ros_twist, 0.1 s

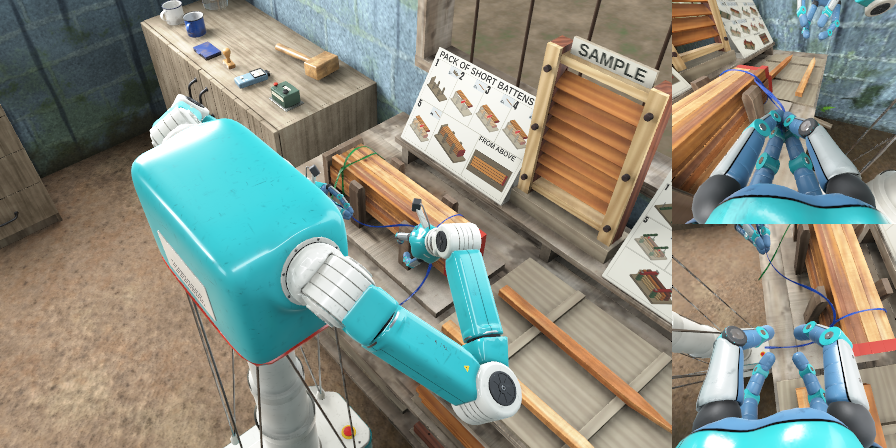R 340 -130 1076, 11 70 -71, 62 -60 -50, 34, tips 0 -24 123, 23 0 123, 0 23 123, -24 0 123. L 330 97 1017, 32 -93 -20, -63 -37 69, 0, tips 0 4 125, 7 0 127, 0 -5 127, -6 0 128. Base. Camera -320 -792 2093, 40 58 -71, 79 -62 -6

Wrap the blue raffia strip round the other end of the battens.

right_twist: {linear: {x: 0.000, y: 0.000, z: 0.000}, angular: {x: 0.00, y: 0.00, z: 0.00}}
right_gripper: {position: 0.034}
right_thumb: {thumb_x: 0.000, thumb_y: 0.000, thumb_z: 0.000}
right_index: {index_x: 0.000, index_y: 0.000, index_z: 0.000}
right_middle: {middle_x: 0.000, middle_y: 0.000, middle_z: 0.000}
right_ring: {ring_x: 0.000, ring_y: 0.000, ring_z: 0.000}
left_twist: {linear: {x: 0.000, y: 0.000, z: 0.000}, angular: {x: 0.00, y: 0.00, z: 0.00}}
left_gripper: {position: 0.000}
left_thumb: {thumb_x: 0.000, thumb_y: 0.000, thumb_z: 0.000}
left_index: {index_x: 0.000, index_y: 0.000, index_z: 0.000}
left_middle: {middle_x: 0.000, middle_y: 0.000, middle_z: 0.000}
left_ring: {ring_x: 0.000, ring_y: 0.000, ring_z: 0.000}
cmd_vel: {linear: {x: 0.000, y: 0.000}, angular: {z: 0.00}}
